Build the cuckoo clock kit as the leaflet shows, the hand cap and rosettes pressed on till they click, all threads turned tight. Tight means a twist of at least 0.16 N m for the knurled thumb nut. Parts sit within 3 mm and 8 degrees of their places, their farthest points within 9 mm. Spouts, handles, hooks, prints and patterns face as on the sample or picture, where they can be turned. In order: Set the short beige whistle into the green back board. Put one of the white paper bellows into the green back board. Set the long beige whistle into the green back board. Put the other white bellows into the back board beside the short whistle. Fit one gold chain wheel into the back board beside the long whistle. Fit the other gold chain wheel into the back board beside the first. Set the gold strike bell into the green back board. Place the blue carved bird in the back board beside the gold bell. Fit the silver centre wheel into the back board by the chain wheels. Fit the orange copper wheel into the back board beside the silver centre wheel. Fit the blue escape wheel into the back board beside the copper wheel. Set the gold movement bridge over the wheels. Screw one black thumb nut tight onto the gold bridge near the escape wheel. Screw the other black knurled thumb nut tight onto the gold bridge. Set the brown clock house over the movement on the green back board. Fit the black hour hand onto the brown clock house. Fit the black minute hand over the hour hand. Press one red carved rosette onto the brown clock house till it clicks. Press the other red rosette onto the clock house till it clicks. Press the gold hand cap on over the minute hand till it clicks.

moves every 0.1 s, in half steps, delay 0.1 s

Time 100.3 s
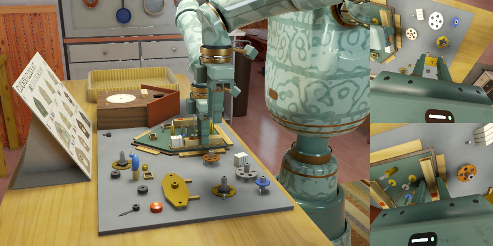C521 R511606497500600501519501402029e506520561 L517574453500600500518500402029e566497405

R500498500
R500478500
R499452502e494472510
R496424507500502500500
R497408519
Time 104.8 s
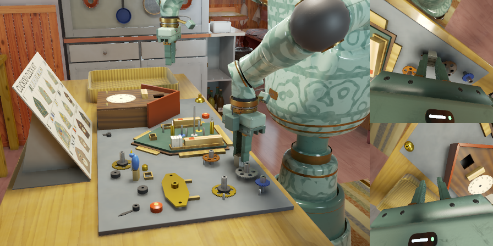C521 R489573595500600500467500405029e530500651 L536607471501600501550500414019e554517411

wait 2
L503476500
L499450504
L486430520500502500500
L469422539500506500500
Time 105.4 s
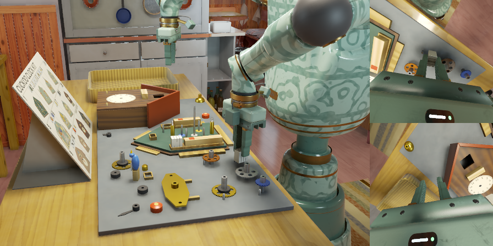C521 R489573595500600500467500405029e530500651 L536600472501600501550500414019e553510411

L450434562500510500500
L438458576500514500500
L432468584500514500500
L430468585500514500500
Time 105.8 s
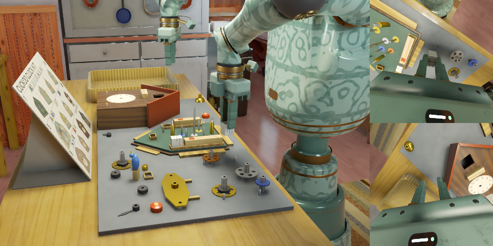C521 R489573595500600500467500405029e530500651 L524588485501600500543500410019e541502425

L433470585500514500500
L432470584502514501500
L432470584502514501500
L432470584502514501500
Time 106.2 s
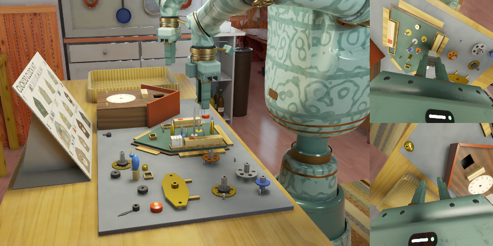C521 R489573595500600500467500405029e530500651 L511582501501600500535500406019e533500438

L432470584502514501500
L432476584502512501500
L435504576500512500500
L443538567502512501500
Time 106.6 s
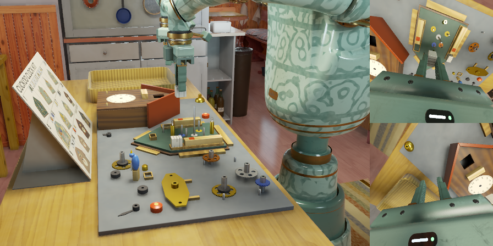C521 R489573595500600500467500405029e530500651 L495575522501600501524500403019e525502462

L461576543500508503500
L480600520
L493594502
L500576497
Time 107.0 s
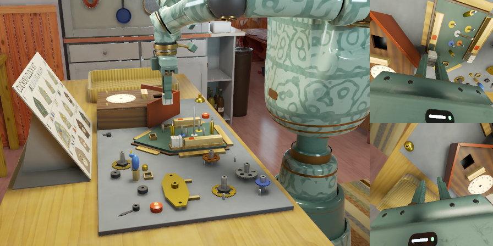C521 R488573595500600500467500405029e530500651 L488588530501600500519500402019e524513471

L500552494
L500532497
hold
L501506498
